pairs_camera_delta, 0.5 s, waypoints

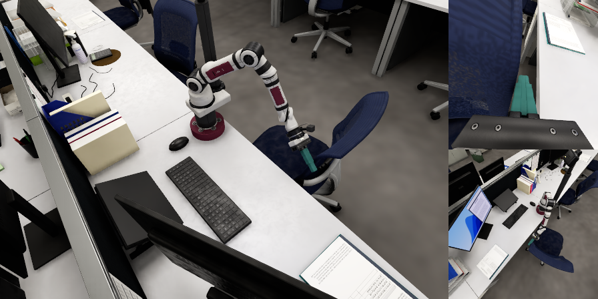R 356 76 1144, 45 89 -2, -78 39 -48, 0. Camera 1010, -11 -65 -76

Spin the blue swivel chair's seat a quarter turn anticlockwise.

position x=+103 y=-26 z=+5 rotation rx=+0.4 ry=-0.4 rz=-8.9
